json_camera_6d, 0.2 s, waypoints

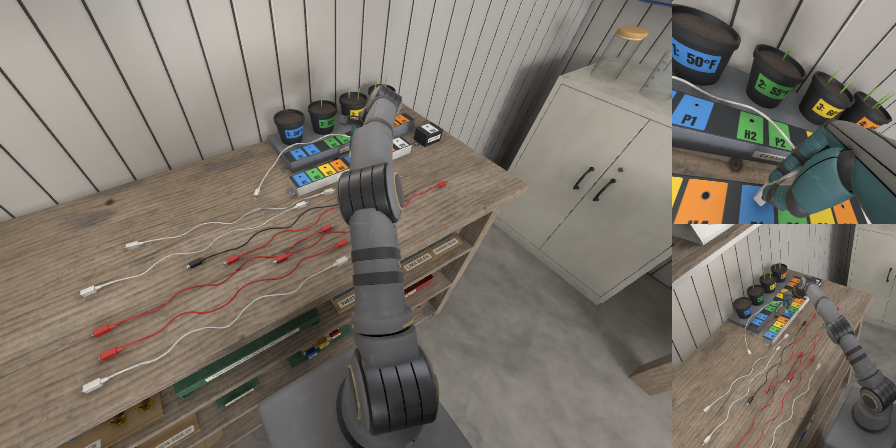R 47 -226 863, -24 64 73, -2 -75 66, 0, tips 12 30 104, 14 44 105, 6 36 55. Base. Head -30 49. Camera 571, 0 -66 -75
{"arm": {"position": [0.047, -0.226, 0.863], "rotation": [-0.971, -0.143, -0.193, -0.020, -0.754, 0.657], "gripper": 0.000, "thumb": [0.012, 0.030, 0.104], "index": [0.014, 0.044, 0.105], "middle": [0.006, 0.036, 0.055]}, "base": [0.000, 0.000, 0.000], "head": [-0.532, 0.849]}

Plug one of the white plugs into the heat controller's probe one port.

{"arm": {"position": [0.048, -0.224, 0.865], "rotation": [-0.971, -0.143, -0.192, -0.020, -0.753, 0.658], "gripper": 0.000, "thumb": [0.013, 0.037, 0.102], "index": [0.015, 0.037, 0.103], "middle": [0.005, 0.036, 0.054]}, "base": [0.000, 0.000, 0.000], "head": [-0.531, 0.849]}
